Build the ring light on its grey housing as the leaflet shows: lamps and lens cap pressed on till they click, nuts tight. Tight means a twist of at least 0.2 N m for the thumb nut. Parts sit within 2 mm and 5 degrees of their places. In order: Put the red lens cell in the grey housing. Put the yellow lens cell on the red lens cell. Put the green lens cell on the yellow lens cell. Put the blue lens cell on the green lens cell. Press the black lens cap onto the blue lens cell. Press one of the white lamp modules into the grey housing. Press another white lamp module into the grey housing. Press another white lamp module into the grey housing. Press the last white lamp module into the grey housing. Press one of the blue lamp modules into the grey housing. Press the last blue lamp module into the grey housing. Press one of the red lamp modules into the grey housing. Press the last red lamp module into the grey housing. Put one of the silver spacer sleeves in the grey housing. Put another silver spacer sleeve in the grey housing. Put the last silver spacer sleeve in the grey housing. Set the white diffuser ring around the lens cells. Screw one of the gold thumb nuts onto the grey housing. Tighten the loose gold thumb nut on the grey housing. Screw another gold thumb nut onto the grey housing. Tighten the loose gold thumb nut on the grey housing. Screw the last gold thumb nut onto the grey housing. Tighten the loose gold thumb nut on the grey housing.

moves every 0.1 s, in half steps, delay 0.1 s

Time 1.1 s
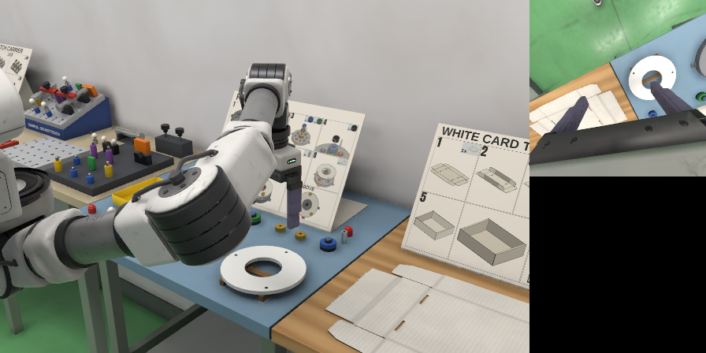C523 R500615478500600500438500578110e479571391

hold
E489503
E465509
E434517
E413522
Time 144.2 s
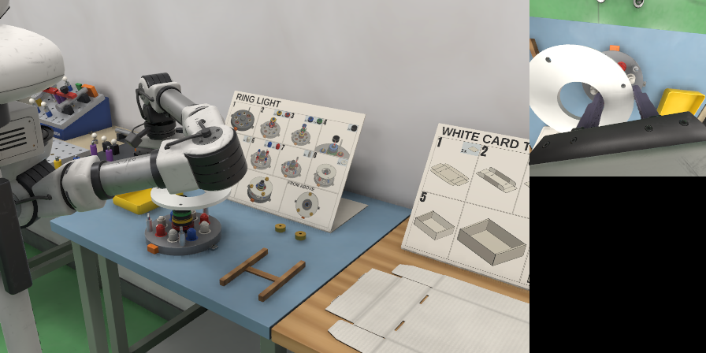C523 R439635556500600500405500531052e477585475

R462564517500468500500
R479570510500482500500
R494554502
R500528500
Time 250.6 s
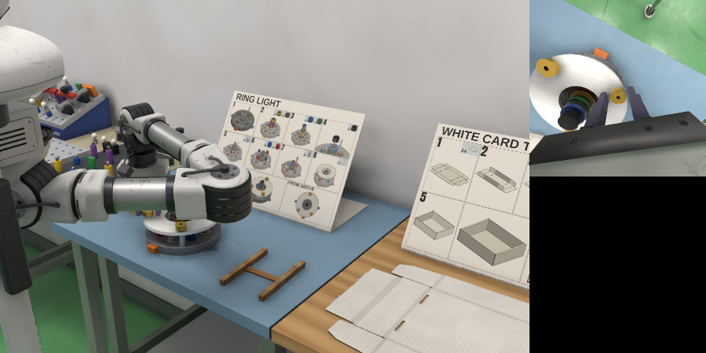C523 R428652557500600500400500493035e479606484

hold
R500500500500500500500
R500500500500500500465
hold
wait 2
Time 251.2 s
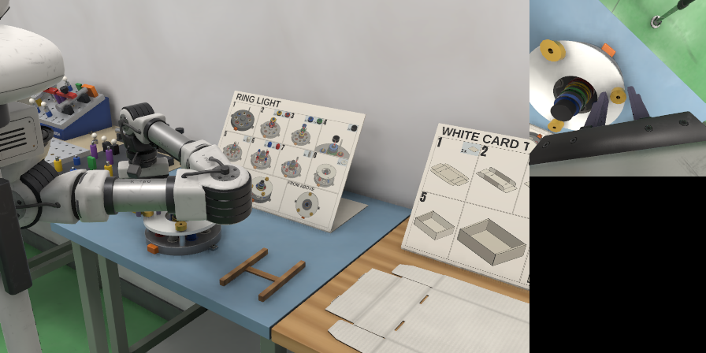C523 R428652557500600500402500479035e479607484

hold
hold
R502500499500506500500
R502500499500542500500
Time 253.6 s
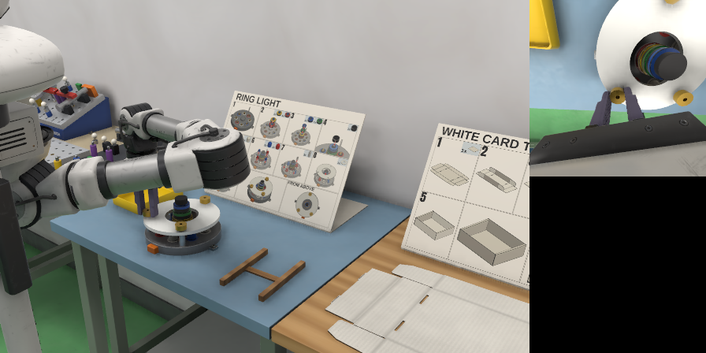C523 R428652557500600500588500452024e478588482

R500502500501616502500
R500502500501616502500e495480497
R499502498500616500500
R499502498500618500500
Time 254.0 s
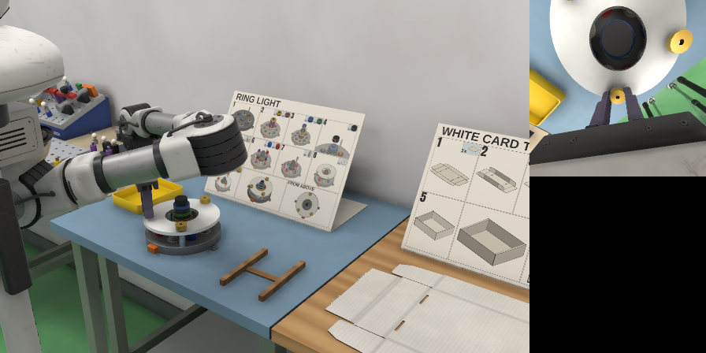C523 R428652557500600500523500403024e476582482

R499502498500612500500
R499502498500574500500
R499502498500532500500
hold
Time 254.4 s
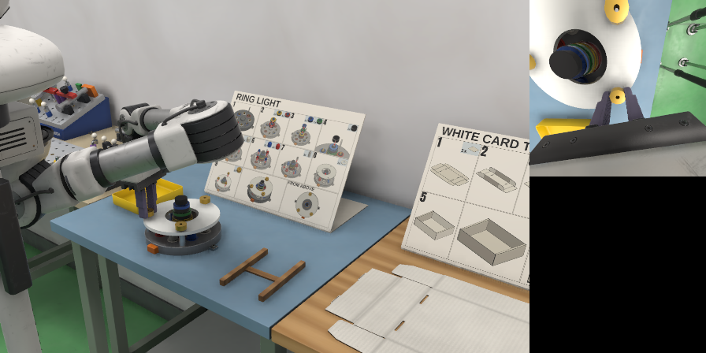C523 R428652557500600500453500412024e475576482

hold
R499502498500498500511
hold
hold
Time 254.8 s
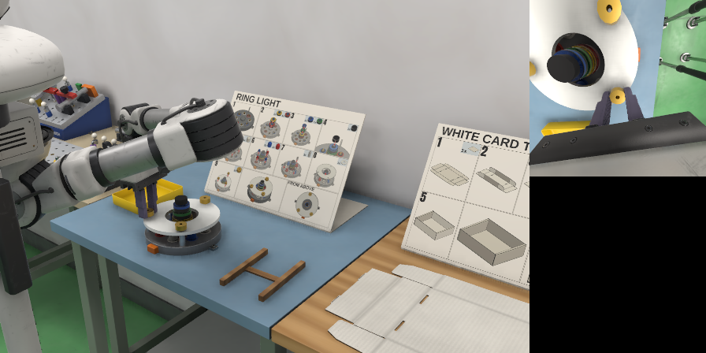C523 R428652557500600500449500414024e475576482

hold
R500500500500494500500
R500500500500458500500
R501500502500414500500e510532499
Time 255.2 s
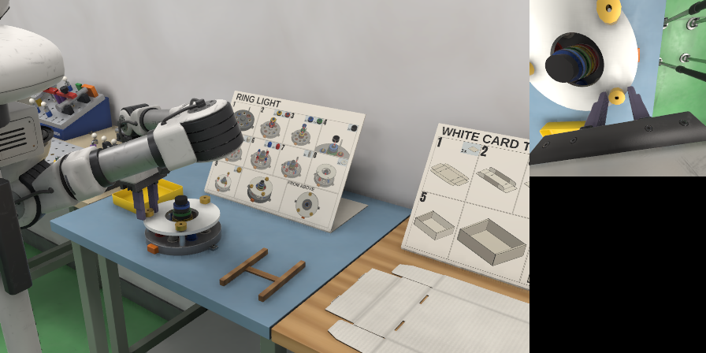C523 R428653557500600500451500413035e475576482

R501500502500388500500
R500500500500384500500
R500500500500384500500
R500500500500382500500
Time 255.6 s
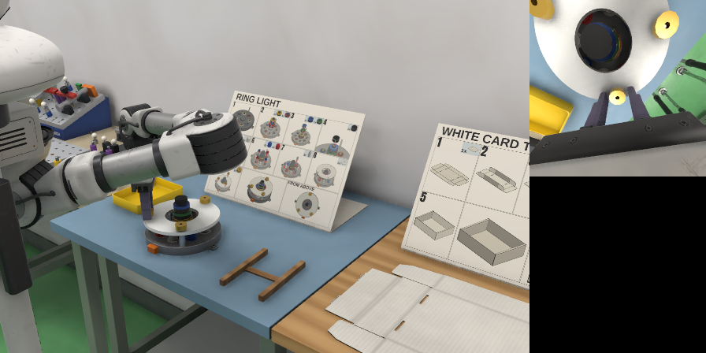C523 R428653557500600500519500402035e477582482

R501500502500382500500
R500500500500384500500e507530499
R500500500502384499500
R500500500502384499500
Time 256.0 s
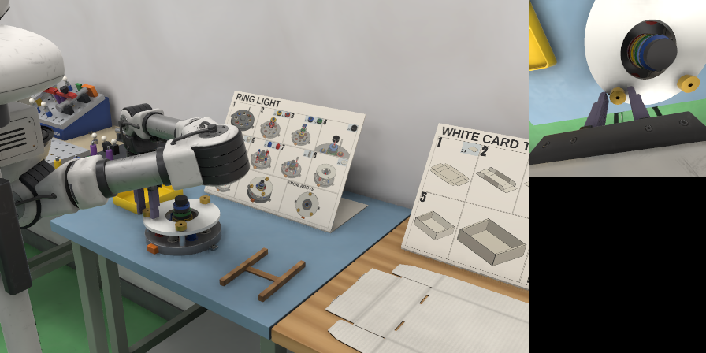C523 R428653557500600500586500448035e478588482

R500500500499384498500
R500500500499382498500
R500500500500382500500e504528499
R500500500500384500500
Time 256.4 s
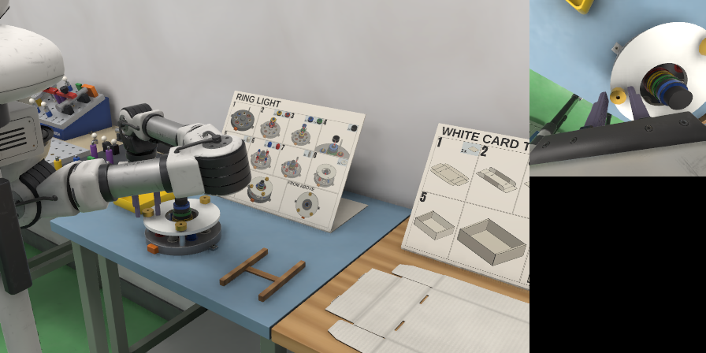C523 R428653557500600500596500529035e479593482

R500500500500384500500
R500500500499384498500
R500500500499384498500
R500500500500382500500
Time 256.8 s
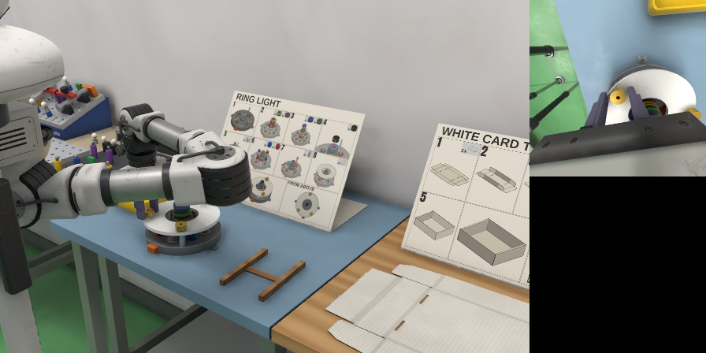C523 R428653557500600500543500591035e479597482

R500500500500382500500e501526502
R501500502500384500500
R500500500499384498500
R500500500499384498500
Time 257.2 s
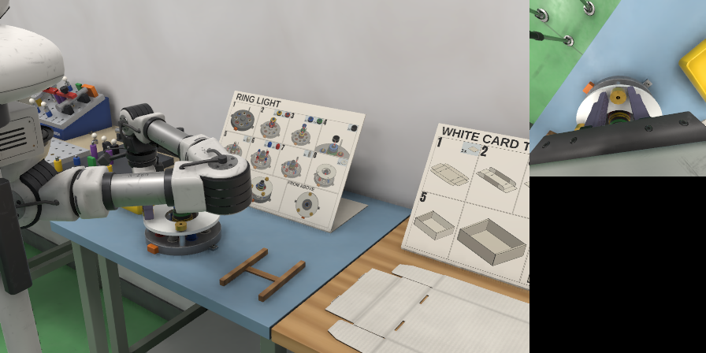C523 R428653557500600500461500592035e479602483

R500500500499382498500
R501500502500382500500
R500500500500384500500
R500500500500390500500e500522503
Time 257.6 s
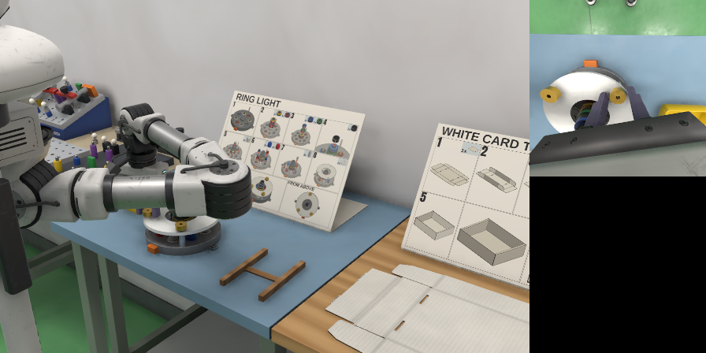C523 R428653557500600500405500532035e479604484

R500500500499424498500
hold
R500500500500494500500
hold
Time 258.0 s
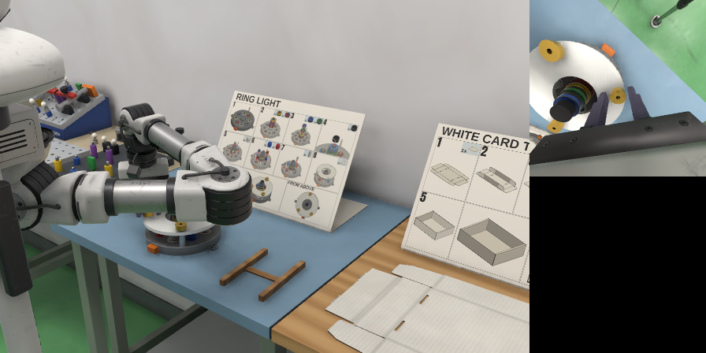C523 R428653557500600500402500479035e479607484

hold
R500500500500500500465
hold
hold
hold
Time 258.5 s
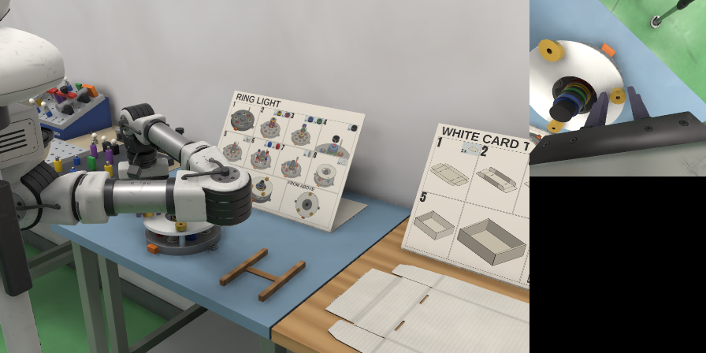C523 R428653557500600500402500479035e479607484

hold
hold
R502500499500506500500
R502500499500542500500
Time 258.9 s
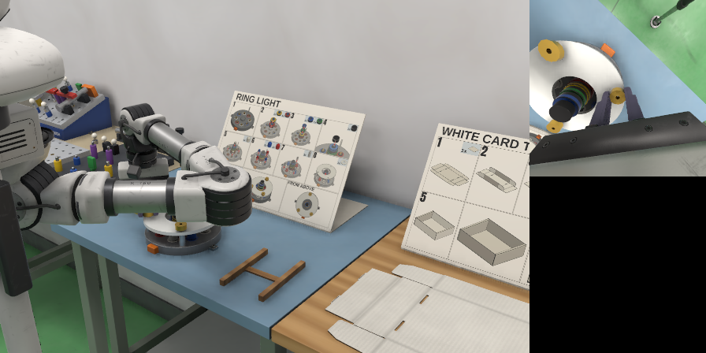C523 R428653557500600500402500479024e479607484

R500500500500586500500
R500500500500612500500
R500500500500618500500
R502500499500616500500e500490497
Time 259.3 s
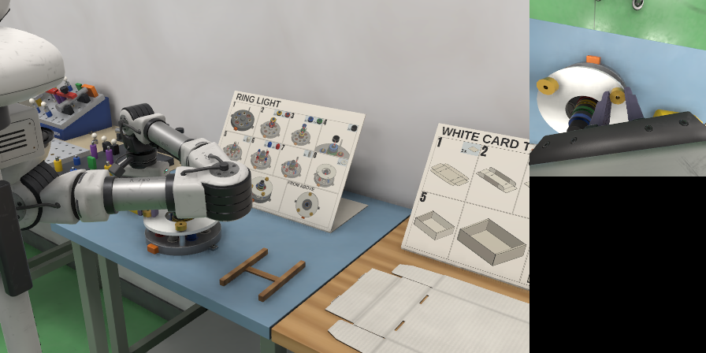C523 R428653557500600500408500539024e479605484

R500500500500616500500
R500500500501618502500
R500500500501618502500
R500500500500616500500
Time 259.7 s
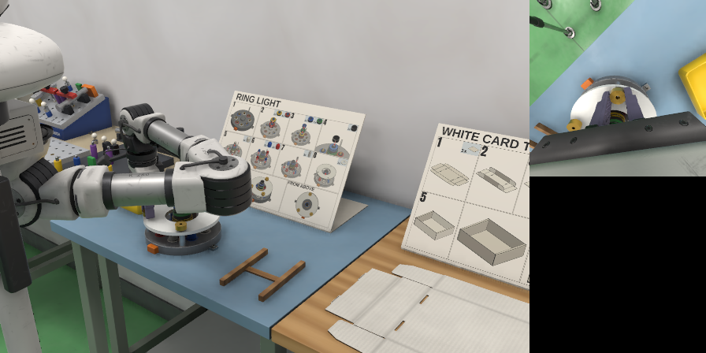C523 R428653557500600500467500594024e479602483

R500500500500616500500
R500500500501618502500
R500500500501618502500
R500500500500616500500
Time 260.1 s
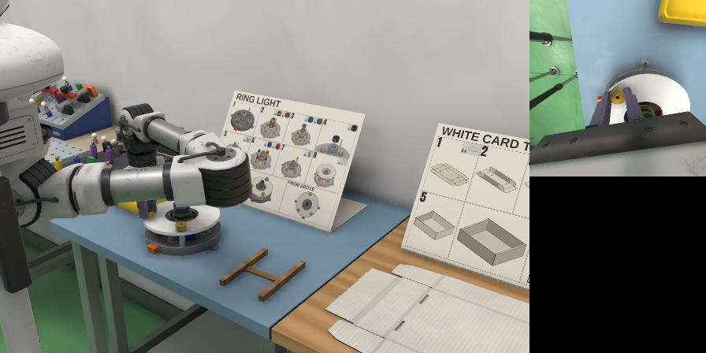C523 R428653557500600500548500588024e479598483

R500500500500616500500
R500500500500618500500e499484496
R500500500500618500500
R500502500500616500500
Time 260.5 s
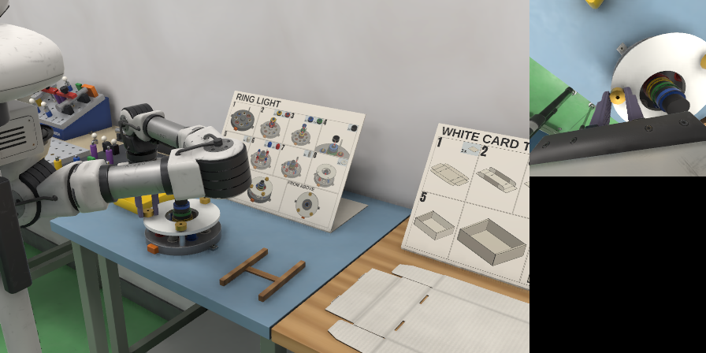C523 R428653557500600500597500523024e479594482

R500502500500616500500
R500502500500618500500
R500502500500618500500e496478498
R500502500500616500500
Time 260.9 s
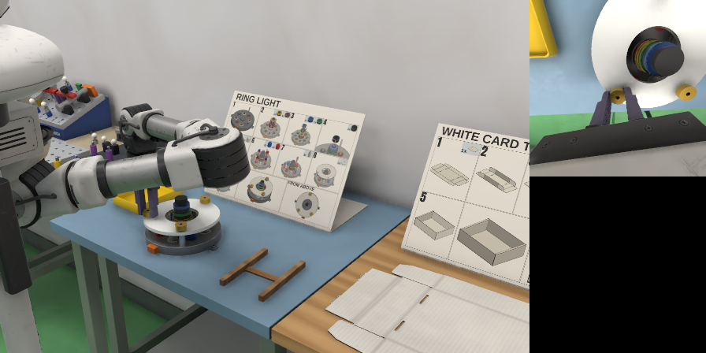C523 R428653557500600500582500443024e478588482

R500502500500616500500
R500502500500616500500e494476500
R499502498500618500500
R499502498500618500500
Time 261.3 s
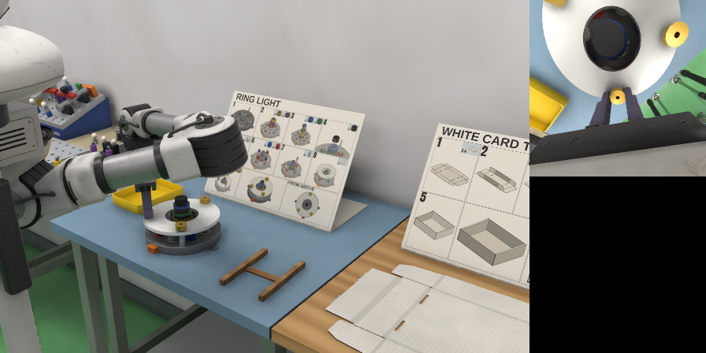C523 R428653557500600500513500401024e477583482

R499502498500612500500e493474501
R499502498500574500500
R499502498500530500500
R499502498500506500500
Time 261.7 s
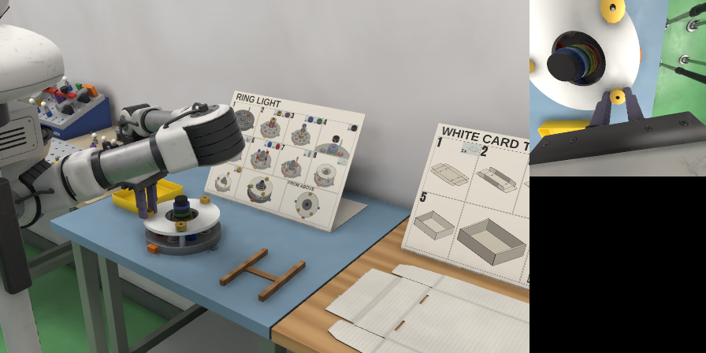C523 R428653557500600500451500413024e475578482

hold
hold
R499502498500498500511
hold
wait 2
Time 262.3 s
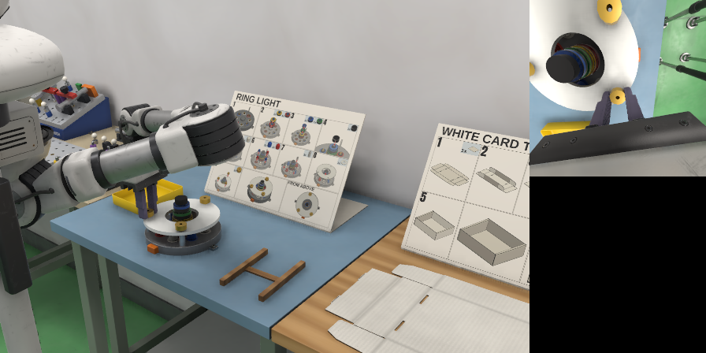C523 R428653557500600500450500414024e475578482

hold
hold
R500500500500494500500
R500500500500458500500
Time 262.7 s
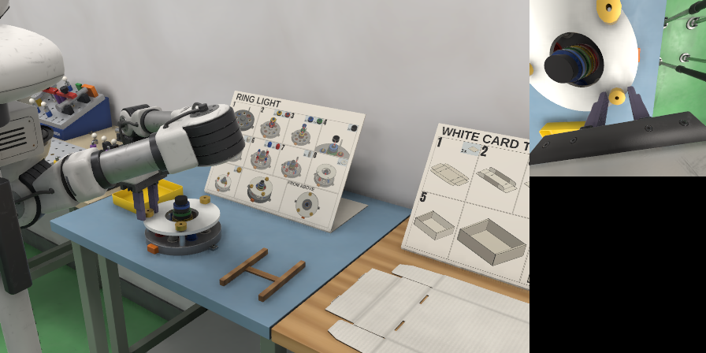C523 R428653557500600500450500413035e475578482

R501500502500414500500
R501500502500390500500
R500500500502384499500
R500500500502382499500e507534499
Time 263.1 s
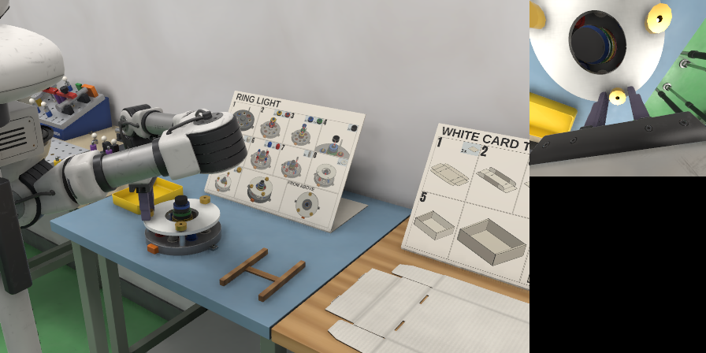C523 R428653557500600500508500400035e476582482

R500500500500382500500
R500500500500384500500
R500498500499384498500
R500500500499384498500
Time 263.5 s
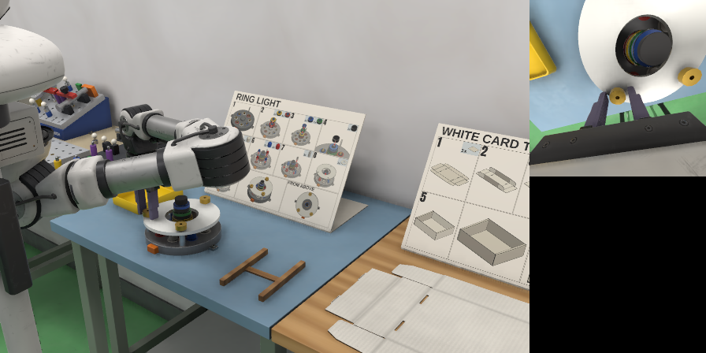C523 R428653557500600500580500440035e478588482

R501500502500384500500
R501500502500384500500e506528498
R500500500500382500500
R500500500500382500500
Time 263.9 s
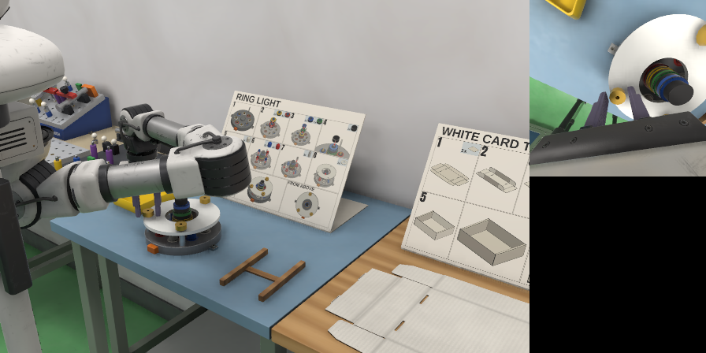C523 R428653557500600500598500519035e478592482

R500500500500384500500
R500500500500384500500
R500500500500382500500
R500500500499382498500e504522502
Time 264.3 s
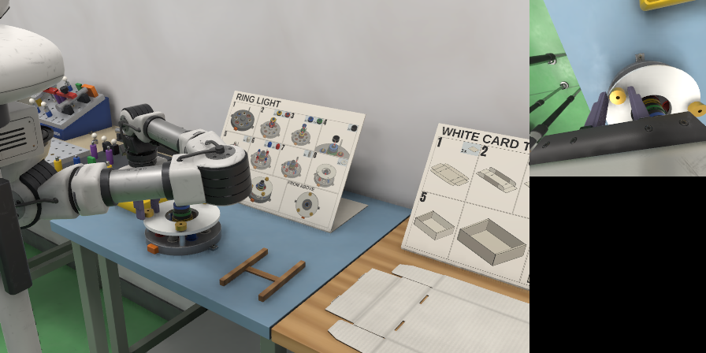C523 R428653557499600500552500586035e479597482

R500500500500384497500
R500500500500384500500
R500500500500384500500
R500500500500384500500
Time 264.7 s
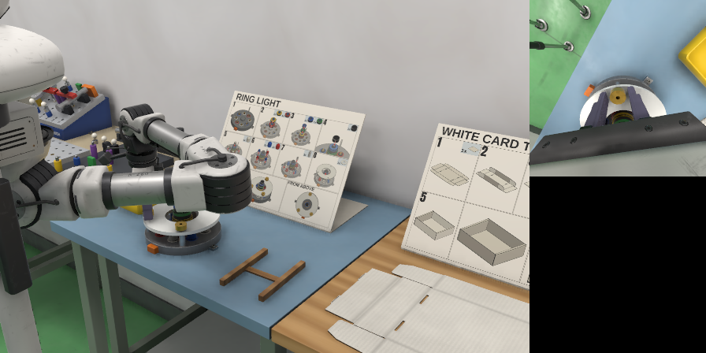C523 R428653557500600500471500596035e479601483

R500500500499382498500
R500500500499382498500e502518506
R500500500499384498500
R500502500500384500500
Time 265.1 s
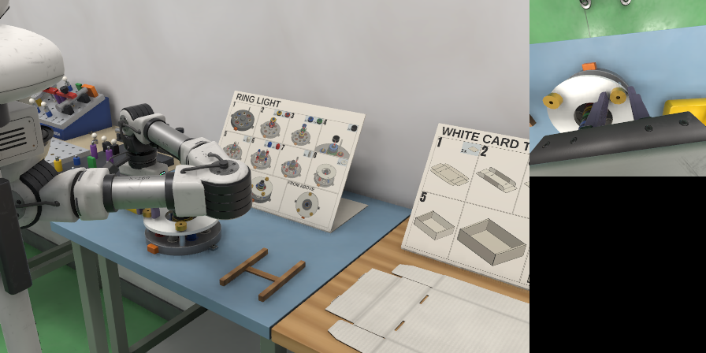C523 R428653557500600500409500542035e479604483

R500500500500388500500
R500500500500424500500
hold
hold
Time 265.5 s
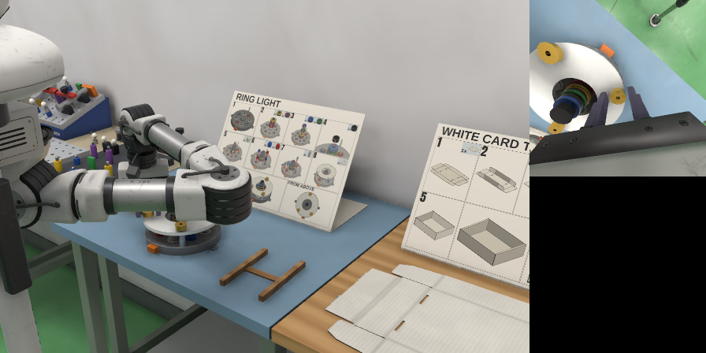C523 R428653557500600500402500479035e479607484

hold
R500500500500500500465
hold
hold
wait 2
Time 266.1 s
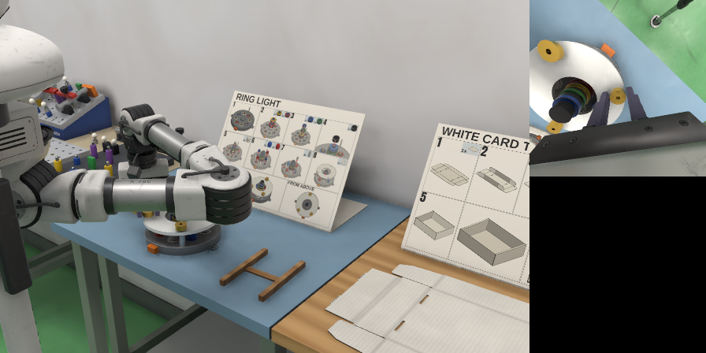C523 R428653557500600500402500479025e479607484

hold
R500500500500520500500
R500500500500560500500
R500500500500594500500e500494500
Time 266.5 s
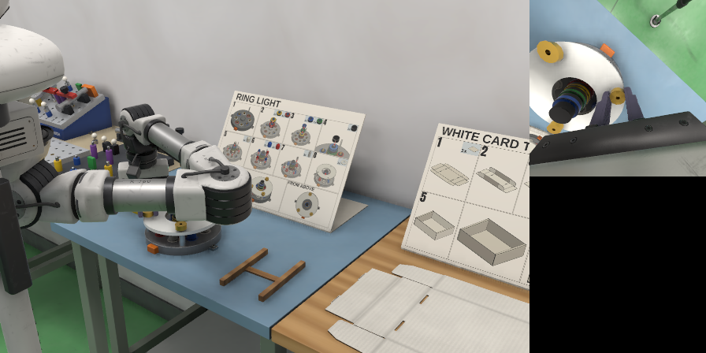C523 R428653557500600500401500484024e479606484

R500500500500606500500
R500500500500608500500
R500500500500608500500
R500500500500610500500
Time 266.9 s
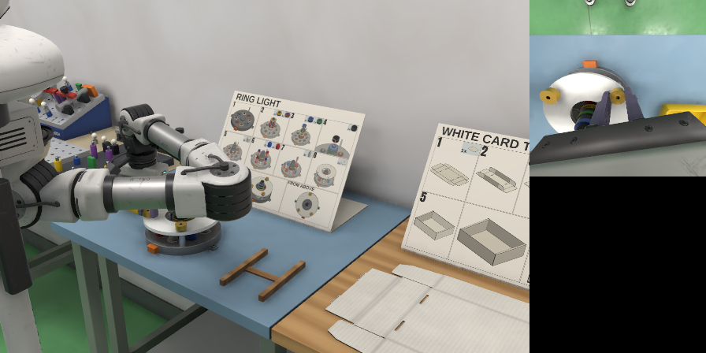C523 R428653557500600500414500552024e479604484

R500500500501610502500
R500500500501608502500e499488496
R500500500501608502500
R500500500501610502500
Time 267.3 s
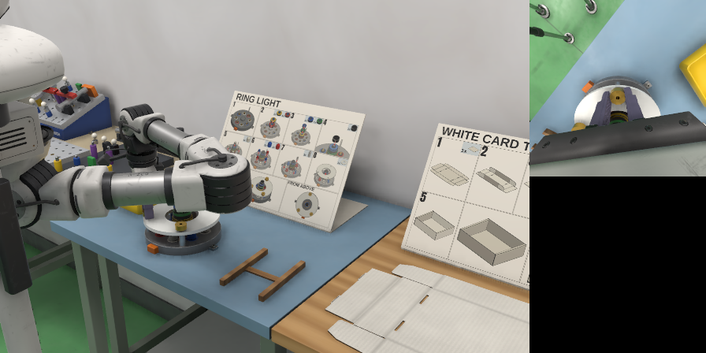C523 R428653557500600500476500597024e479601483

R500500500501610502500e499492496
R500500500501608502500
R500500500501608502500
R500502500500608500500
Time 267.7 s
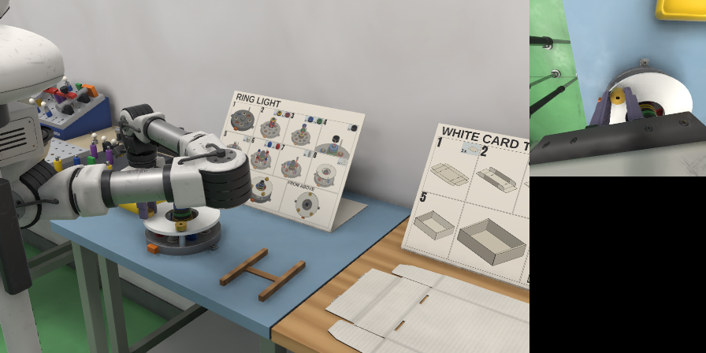C523 R428653557500600500551500586024e479598483

R500502500500608500500
R500502500500610500500
R500502500500610500500e499486498
R500502500500608500500
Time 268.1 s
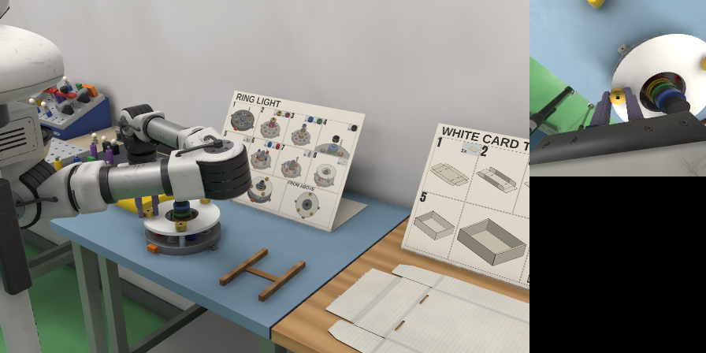C523 R428653557500600500597500525024e479594482

R500502500500608500500
R500502500500590500500
R500502500500550500500
hold
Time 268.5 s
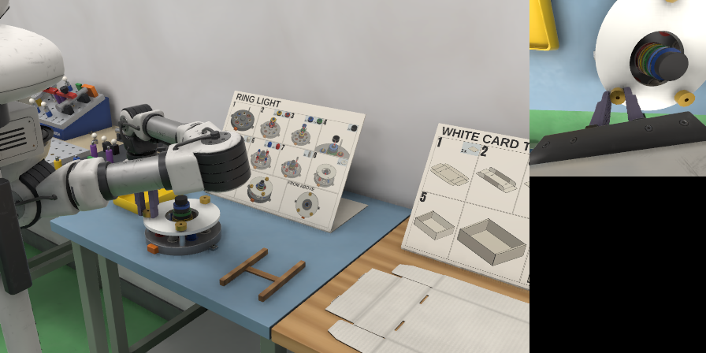C523 R428653557500600500589500455024e478590482

hold
R500502500500502500511
hold
hold
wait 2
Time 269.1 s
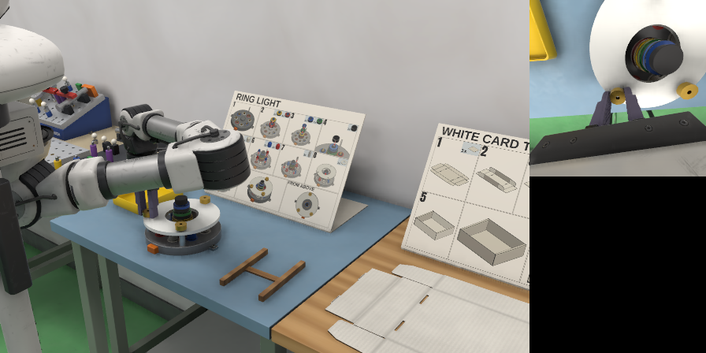C523 R428653557500600500586500449024e478589482

hold
hold
hold
R499482498500500500540
R496460493500500500540
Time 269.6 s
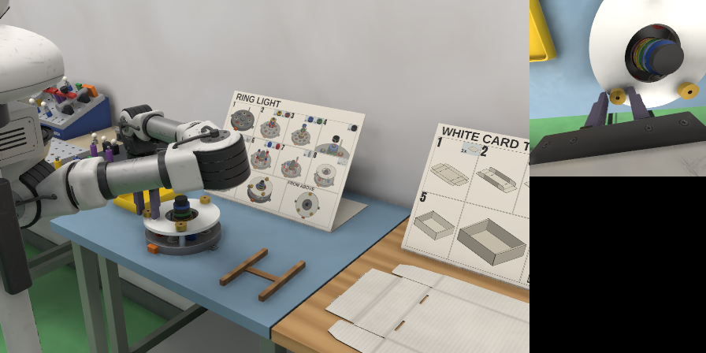C523 R428653557500600500586500448042e478590482

R490436479500500500531
R483420467
R479412460
R479416457499500498500e488466471
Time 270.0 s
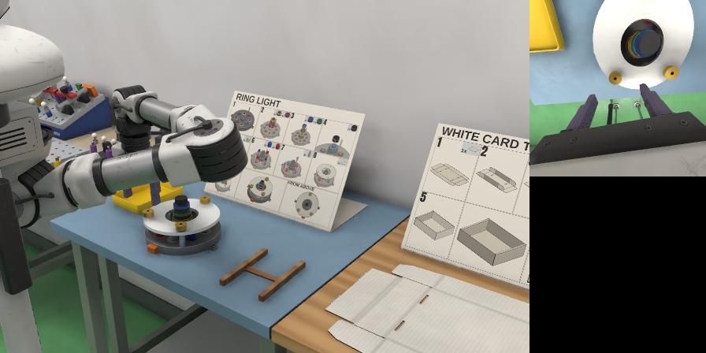C523 R425639552500600500586500448077e477584478

R483434465
R488454476
R494476490
R499492496
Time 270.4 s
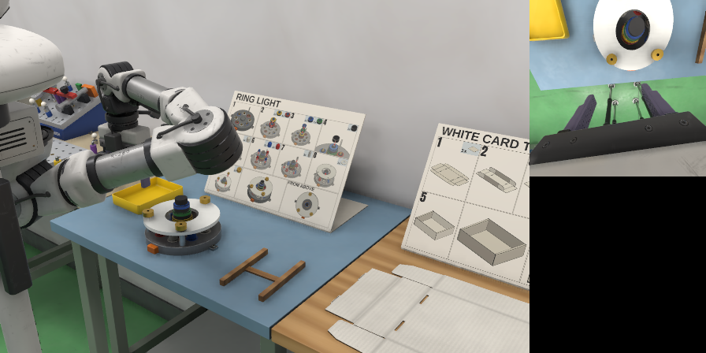C523 R422626546500600500586500448080e474578473

hold
hold
hold
hold
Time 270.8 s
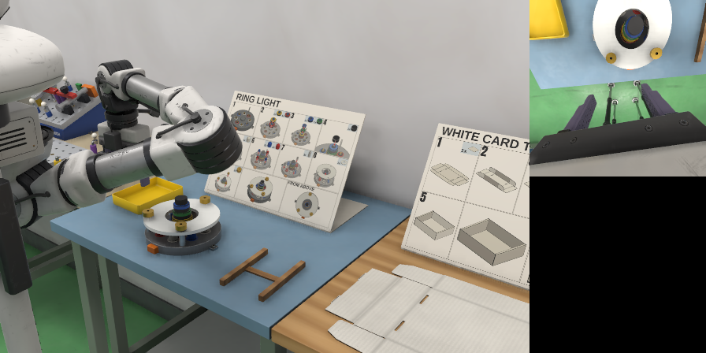C523 R422626546500600500586500448080e474577473

hold
hold
hold
hold
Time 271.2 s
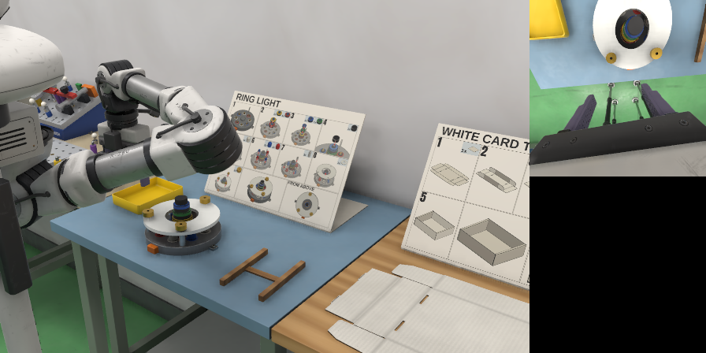C523 R422626546500600500586500448080e474577473

done
